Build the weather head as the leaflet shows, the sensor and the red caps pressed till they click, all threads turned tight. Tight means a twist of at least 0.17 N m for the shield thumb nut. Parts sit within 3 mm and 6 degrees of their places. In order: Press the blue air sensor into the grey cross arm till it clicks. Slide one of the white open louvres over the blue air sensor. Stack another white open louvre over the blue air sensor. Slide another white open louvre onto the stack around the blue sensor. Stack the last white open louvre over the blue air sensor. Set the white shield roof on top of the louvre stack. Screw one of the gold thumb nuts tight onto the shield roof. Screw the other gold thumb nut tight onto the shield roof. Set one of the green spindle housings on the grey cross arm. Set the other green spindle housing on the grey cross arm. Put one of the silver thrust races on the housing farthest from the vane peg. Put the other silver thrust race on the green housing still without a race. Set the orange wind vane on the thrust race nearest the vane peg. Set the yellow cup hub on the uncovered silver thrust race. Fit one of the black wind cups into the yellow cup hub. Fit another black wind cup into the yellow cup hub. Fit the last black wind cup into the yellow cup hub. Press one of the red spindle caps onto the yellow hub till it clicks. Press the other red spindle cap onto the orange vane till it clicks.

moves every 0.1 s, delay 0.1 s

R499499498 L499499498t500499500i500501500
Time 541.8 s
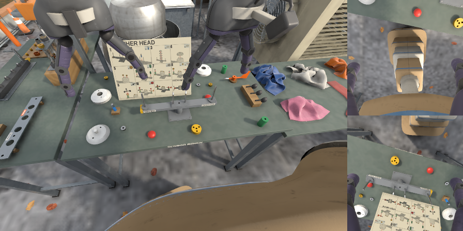C554 R524546312500600501408500461126t500426646i500574647e579475300 L466547306500600500592500539126t500575646i500426647e444475246

R507506503 L489499493500495500500t500488500i500512500
R520517511 L473499486500488500500
R530527518 L458499480500482500500t500489500i500511500
R537533522 L449499476500477500500t500493500i500510500e455493485
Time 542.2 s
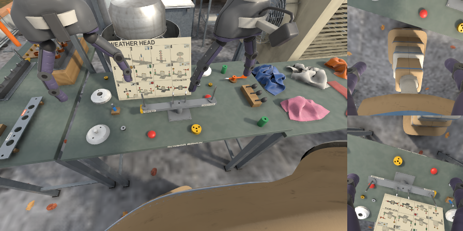C554 R529551316499600500408500461126t500426646i500574647e583478302 L459547302500600500587500549110t500564646i500437647e439473244

R542537525 L443498473500474500500t500494500i500511500e449498486
R543537525 L442499473500474500500t500495500i500511500e449504486
R542536525 L448499475499477501500t500494500i500511500e458506486
R542537525 L456499478499480501500t500493500i500511500
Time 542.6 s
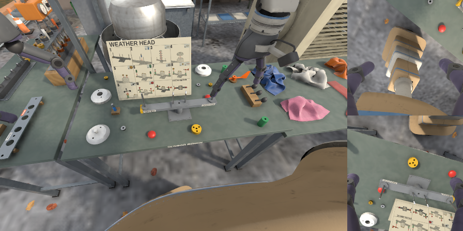C554 R547568327499600500408499461126t500426646i500574647e596489308 L436547291501600501563499578091t500556646i500449647e417472236

R539534523 L467499483499485501500t500493500i500511500
R534528520e515520503 L477499488499490501500t500492500i500511500
R527522516 L485499492500494501500t500492500i500512500
R518515511501500499500 L493499495500497501500t500492500i500512500
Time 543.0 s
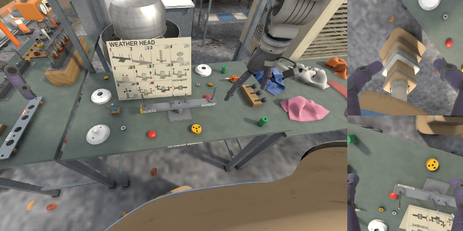C554 R562582337499600499408499461126t500426646i500574647e606501310 L423547285501600500547500589069t500547646i500461647e407474230

R510508505 Lt500492500i500511500
R504502502 Lt500491500i500506500
Lt500489500i500504500
Lt500488500
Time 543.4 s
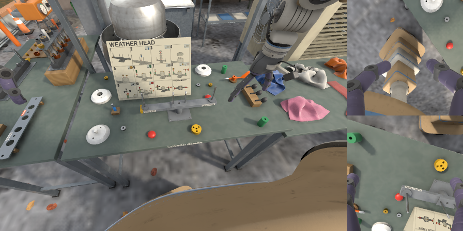C554 R566586340500600500408500460126t500426646i500574647e609504310 L422547284500600500545500589048t500537647i500472647e406474229

Lt500494498i500511497
Lt500484495i500526490
R499498498 Lt500498500i500499500
R499496497 L499498497
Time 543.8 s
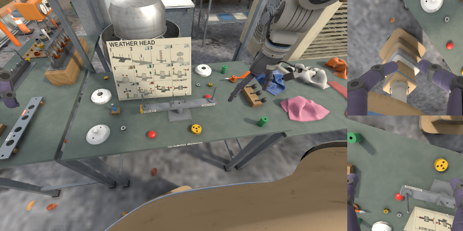C554 R566586340500600500408500461126t500426646i500574647e609504310 L422547285500600500545500589018t500523644i500488642e406473229

R498496497
hold
hold
hold
B501499499
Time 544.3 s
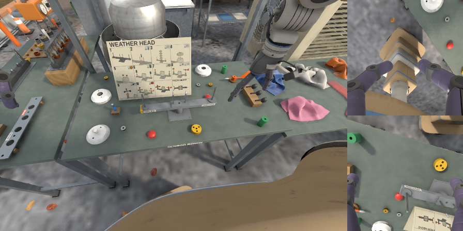C554 R566585340500600500408500461126t500426646i500574647e609504310 L422546284500600500545500589035t500526646i500474647e406473229

B506497493
B513493484
B520488475
B527483466
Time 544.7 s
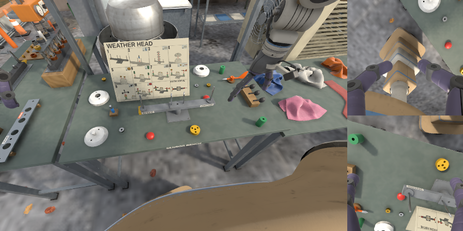C554 R566585340500600500408500461126t500426646i500574647e609504312 L422546285500600500545500589035t500526646i500474647e406474230

B533480460
R502499499 B538477453
B540476450
B542474448
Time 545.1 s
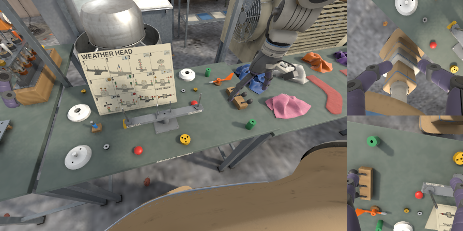C554 R566585340500600500408500461126t500426646i500574647e609504310 L422547285500600500545500589035t500526646i500474647e406473229

B542474448
B541475449
B538477452
B534480459
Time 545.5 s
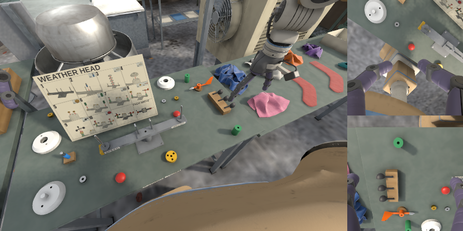C554 R566585340500600500408500461126t500426646i500574647e609504310 L422546284500600500545500589035t500526646i500474647e406473229

B528483466
B521487473
B515491482
B507496491
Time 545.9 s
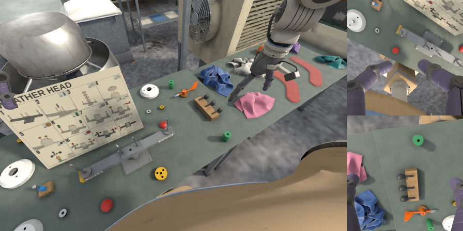C554 R566585339500600500408500460126t500426646i500574647e609504309 L422546283500600500545500589035t500526646i500474647e406473227

hold
hold
hold
hold
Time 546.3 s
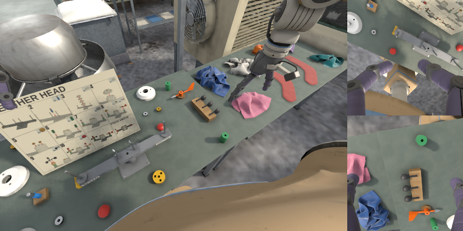C554 R566585339500600500408500460126t500426646i500574647e609504310 L422546284500600500545500589035t500526646i500474647e406473228

hold
hold
hold
hold
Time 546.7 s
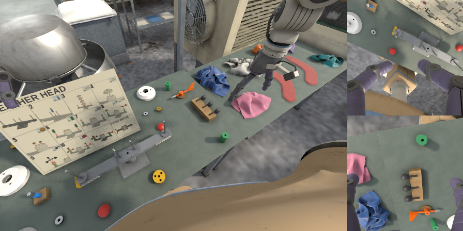C554 R566585340500600500408500461126t500426646i500574647e609504310 L422546284500600500545500589035t500526646i500474647e406473229

hold
L490514494500496500500
L481531490500491500500
L473543487500488500500
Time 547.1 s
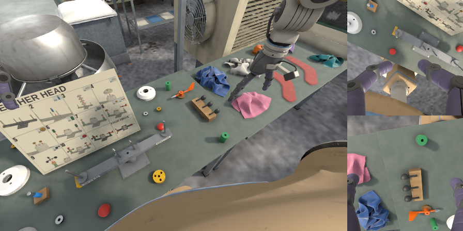C554 R566585340500600500408500461126t500426646i500574647e608504310 L421549284500600500543500590035t500526646i500474647e403474229

L470548485500487500500
L470550483501486500500
L470549484501486500500
L469550484500486500500e468535498
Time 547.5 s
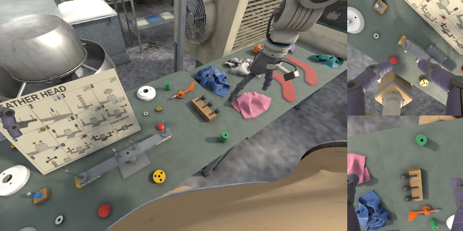C554 R566585340500600500408500460126t500426646i500574647e609504310 L409569278500600500525500597035t500526646i500474647e389485227

L469550484500486500500e471538498
L470551484500486501500e472541495
L470550484501486501500e476541493
L469550484501486501500e478543490
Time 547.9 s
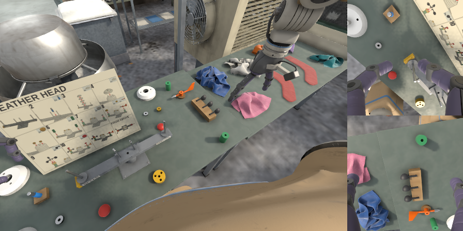C554 R566585340500600500408500461126t500426646i500574647e609504310 L396592271501600499504501600035t500526646i500474647e376501225

L470548485501486501500e481543488
L474542486500488501500e487538491
L479535489500490500500
L485525492501493500500
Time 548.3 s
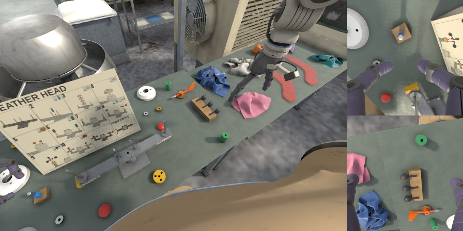C554 R566585340500600500408500460126t500426646i500574647e609504310 L384613265500600500484500599035t500526646i500474647e368519220

L490515495501495501500e497514496
L495507496e498511498
L499502498
hold
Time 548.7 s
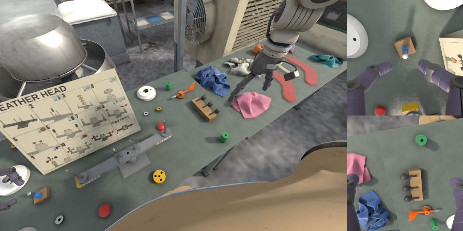C554 R566585340500600500408500461126t500426646i500574647e609504310 L379621262500600500476500597035t500526646i500474647e366526217

hold
hold
hold
L501498500
L502498500
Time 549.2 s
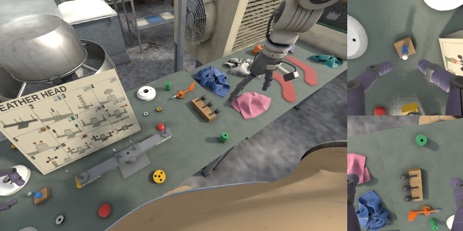C554 R566585340500600500408500461126t500426646i500574647e609504310 L379621263500600500476500597035t500526646i500474647e366526217

hold
hold
hold
L501514499
L502529498e500518508
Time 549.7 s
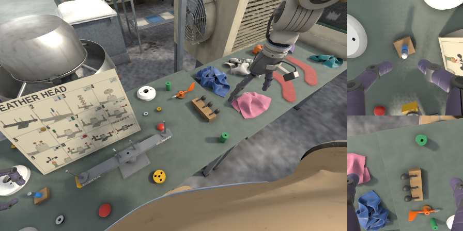C554 R566585340500600500408500461126t500426646i500574647e609504310 L379621263500600500476500597035t500526646i500474647e366526217

L502532498e500523507
L501527499e500516507
L501520499
L500512499
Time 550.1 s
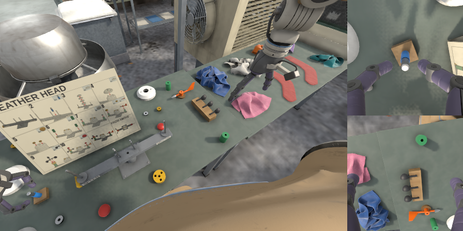C554 R566585340500600500408500461126t500426646i500574647e609504310 L380633263500600500476500597035t500526646i500474647e366533220

L500506498
hold
hold
hold
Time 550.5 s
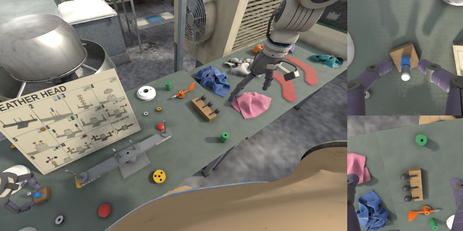C554 R566585340500600500408500461126t500426646i500574647e609504310 L380638262500600500476500597035t500526646i500474647e366535221

L501498500t500495500i500505500
hold
L501498500t500495500i500505500e500504502
Lt500495500i500505500
Lt500495500i500505500
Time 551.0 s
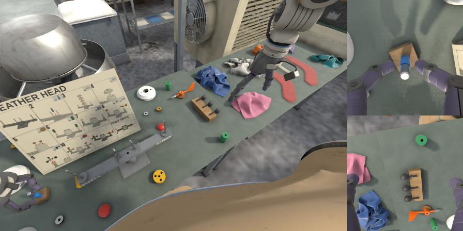C554 R566585340500600500408500461126t500426646i500574647e609504310 L380637263500600500476500597026t500522646i500478647e366535221

Lt500495500i500505500
Lt500495500i500505500
Lt500495500i500505500
Lt500495500i500505500
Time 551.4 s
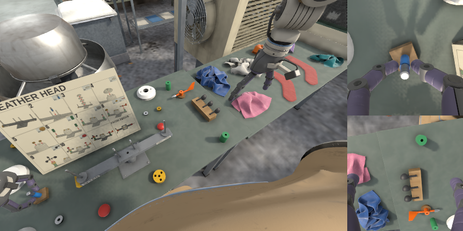C554 R566584340500600500408500461126t500426646i500574647e609503310 L380637263500600500476500597015t500516646i500484647e366535221

Lt500499499i500502499
Lt500485493i500523489
Lt500471482i500541472
Lt500462473i500550457
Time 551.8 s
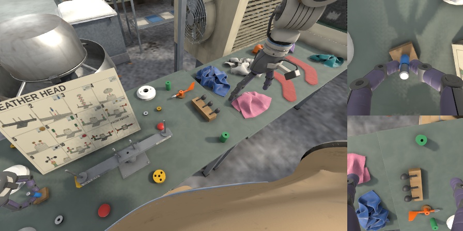C554 R566584340500600500408500461126t500426646i500574647e609503310 L380637263500600500476500597010t500513646i500486646e366535221

Lt500464474i500549458
hold
Lt500465476
Li500550458
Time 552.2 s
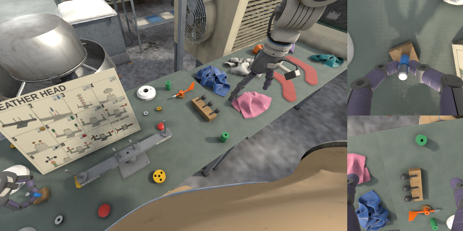C554 R566584340500600500408500461126t500426646i500574647e609503310 L380637263500600500476500597007t500511644i500487646e366535221

hold
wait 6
L501493499
L502481500
L511468504
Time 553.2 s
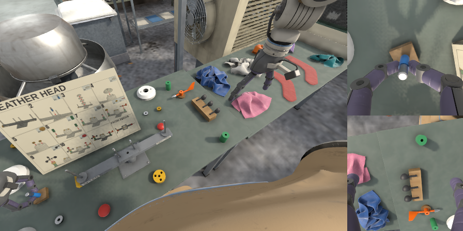C554 R566584340500600500408500461126t500426646i500574647e609503310 L380636263500600500476500597007t500511644i500487646e366535221

L524457510
L535453515
L542453518e513469530
L545453519e519460534
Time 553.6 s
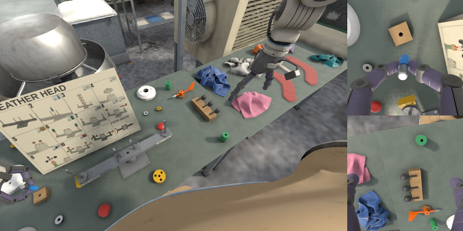C554 R566584340500600500408500461126t500426646i500574647e609503310 L389619267500600501476499597007t500511644i500487646e367527224

L546452519e526454534
L548456520e531457533
L552462522e535466535
L556475524e538479539
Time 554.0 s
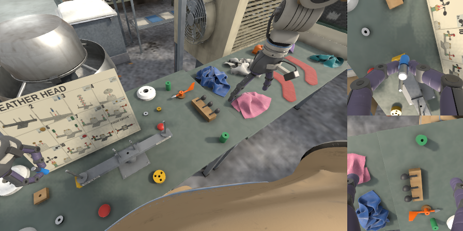C554 R566585340500600500408500461126t500426646i500574647e609504310 L408601276499600501476499597007t500511644i500487646e377510238

L559491525e542492543
L561503526e546502544
L562507527e550506542
L557513524e548512536
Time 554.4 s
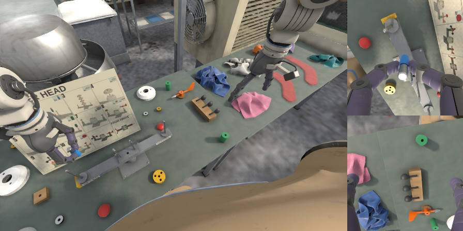C554 R566585340500600500408500461126t500426646i500574647e609504310 L432596288499600500476500597007t500511644i500487646e395505256

L550525521e545520531
L536536515
L518543508
L507541503
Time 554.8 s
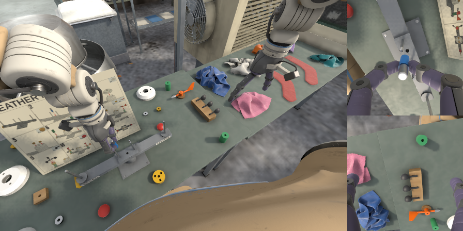C554 R566585339500600500408500461126t500426646i500574647e608503310 L453606298499600499476501597007t500511644i500487646e414512270

L501532500
L500518499
L500507498
hold
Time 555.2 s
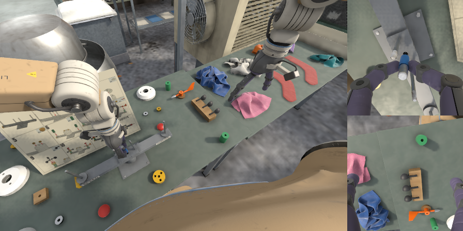C554 R566585339500600500408500460126t500426646i500574647e609503310 L456620299500600499476500597007t500511644i500487646e417522273

Lt500466477i500550457
hold
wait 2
L498499498
hold
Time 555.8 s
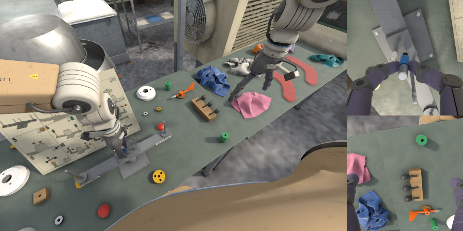C554 R566585339500600500408500461126t500426646i500574647e609503310 L456620299500600500476500597007t500511644i500487646e417522274

L498499498
hold
hold
L500501500497500500500
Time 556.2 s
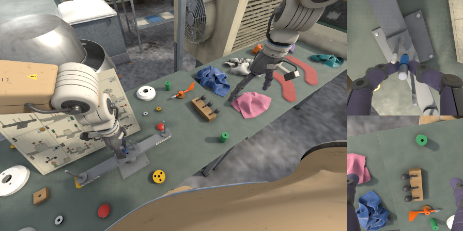C554 R566585339500600500408500461126t500426646i500574647e609503310 L455620299500600500476500597007t500511644i500487646e416522273

L500502501495500500500
L500503501496500500500
L500503499
L500504498
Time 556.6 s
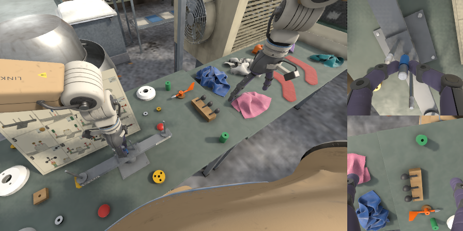C554 R566585339500600500408500461126t500426646i500574647e608503310 L455622300500600494476505597007t500511644i500487646e418524274

L499504498
L499502499
hold
L500499498
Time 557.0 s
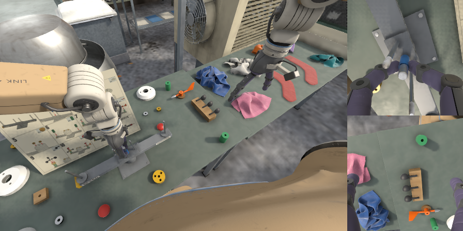C554 R566585339500600500408500460126t500426646i500574647e608503310 L455623300500600494476505597007t500511644i500487646e419525275

hold
hold
hold
L499501499
L499503499
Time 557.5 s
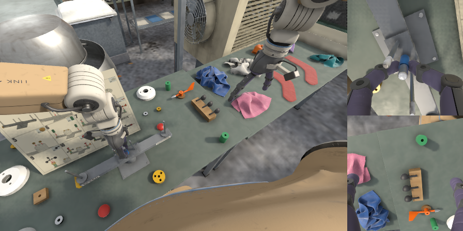C554 R566585339500600500408500461126t500426646i500574647e608503310 L455623299500600494476505597007t500511644i500487646e419525275

L499504498
L499507498
L499510498
L499512498t500465476i500549460
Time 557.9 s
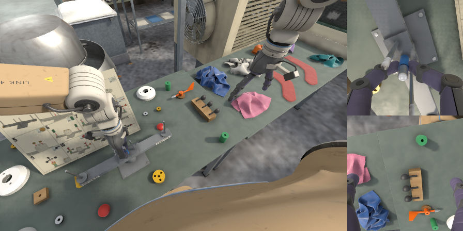C554 R566585340500600500408500461126t500426646i500574647e608504310 L455624300500600495476505597007t500510644i500487645e419526275

L499512498
L499512498
L499512497
hold
L499509497
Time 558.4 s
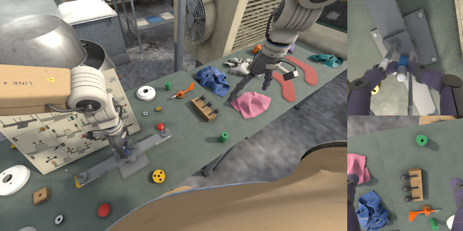C554 R565585340500600500408500461126t500426646i500574647e608503311 L455625301500600495476505597007t500509643i500485645e419527275

L499506497
L499504497
L499502497
hold
hold
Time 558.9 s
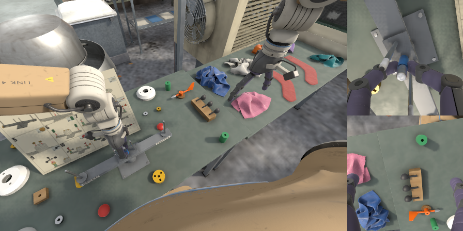C554 R566585340500600500408500461126t500426646i500574647e608503310 L455624300500600494476505597007t500509643i500486645e419526275

L499499497
L499497497
L499497497
hold
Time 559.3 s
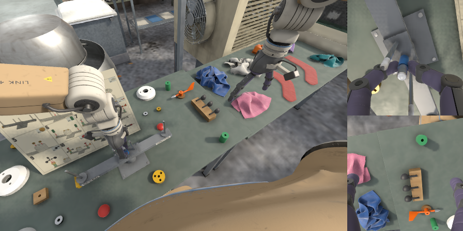C554 R566585339500600500408500460126t500426646i500574647e608503310 L455624300500600494476505597007t500510644i500486645e419526275

hold
L499498498t500481490i500530484
L499499498t500499500i500501500
Lt500502500i500498500
L499498498t500504500i500496500
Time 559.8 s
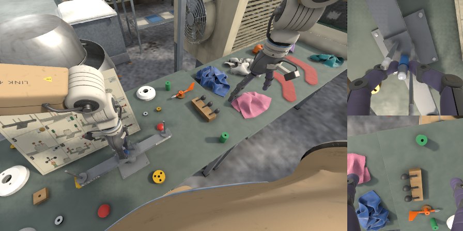C554 R566585339500600500408500460126t500426646i500574647e608503309 L455624300500600495476505597010t500512644i500485646e419526275

L499498498t500511500i500490500
L500495498t500527501i500476500
L500483499t500536501i500468500
L499470499t500539501i500462500
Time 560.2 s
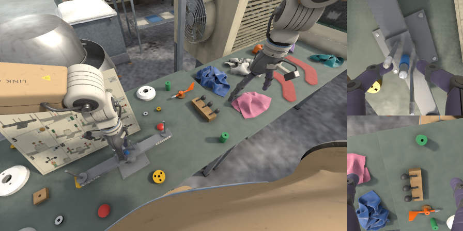C554 R566585339500600500408500461126t500426646i500574647e609503310 L455622299500600494476505597043t500530645i500470646e419525274

L494456497t500533500i500466500
L485448495
L466459492501500500500
L448478489t500503500
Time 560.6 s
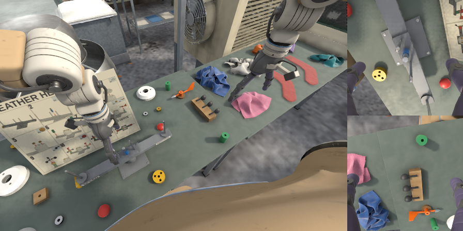C554 R566585339500600500408500461126t500426646i500574647e608503310 L451604299500600495477504597119t500568646i500433647e414514271

L437489487502500501500
L436492486503500501500
L439492486502500501500
L438492486502500501500
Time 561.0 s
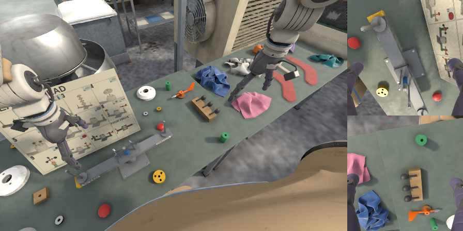C554 R566585339500600500408500460126t500426646i500574647e609503310 L425599293499600499476501597122t500570646i500431647e395509258

L437492486503500502500e467496463
L436493486503500502500e471497462
L438493487502500501500
L437492487502500501500
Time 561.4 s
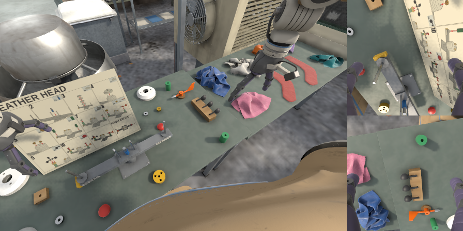C554 R566585340500600500408500460126t500426646i500574647e609504310 L399597288498600503477497597122t500570646i500431647e380508241

L438492487503500502500
L438493486503500502500
L438494487504500502500
L441500488505500502500e491506479
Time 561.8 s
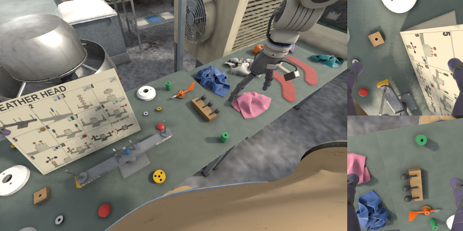C554 R566585340500600500408500461126t500426646i500574647e609504310 L372594282497600507477492597122t500570646i500431647e372510226

L453522490502500501500
L465544493498500500500e495527511
L472555495495500500500e498536523
L474555496495500500500e501538525
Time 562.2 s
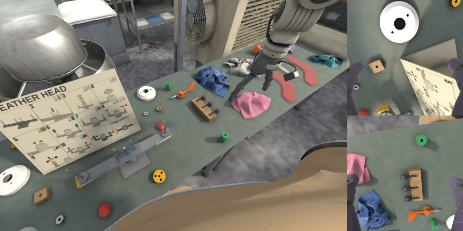C554 R566585340500600500408500461126t500426646i500574647e609504310 L353607278498600507477492597122t500570646i500431647e369517222

L478548496496500499500e504536525
L482541496497500499500e507533524
L488530498498500500500e507528521
L493520498499500500500
